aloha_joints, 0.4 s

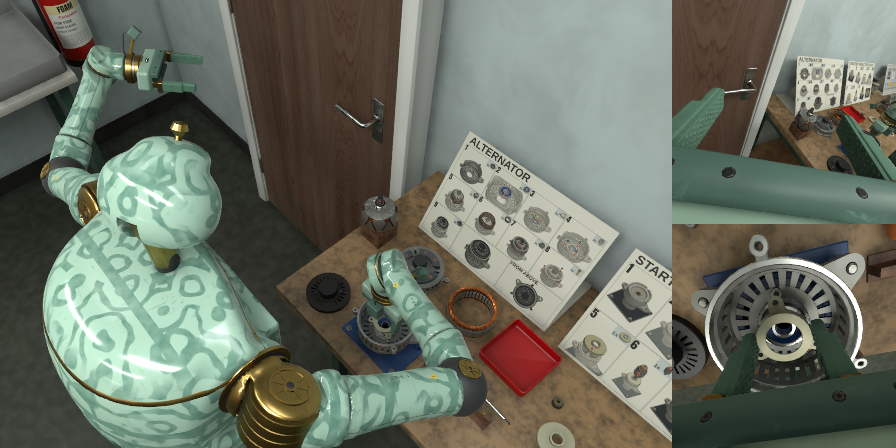R joints 66 27 -92 99 -146 96 45, 397 -94 91, 1 -1 -100, 1 -100 1, 52. L joints -15 59 51 81 -79 94 -87, 383 566 408, 77 -62 -15, -61 -78 12, 110. Torso joints 462. Base. Camera -71 -521 1283, 38 47 -80, 76 -65 -3
[-0.264, 1.027, 0.888, 1.414, -1.374, 1.633, -1.526, 1.00, 1.151, 0.472, -1.610, 1.731, -2.548, 1.683, 0.792, 0.47, 0.462, 0.000, 0.000, 0.000]

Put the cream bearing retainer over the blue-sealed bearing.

[-0.264, 1.027, 0.889, 1.414, -1.374, 1.633, -1.526, 1.00, 1.122, 0.461, -1.613, 1.689, -2.557, 1.650, 0.793, 0.38, 0.462, 0.000, 0.000, 0.000]
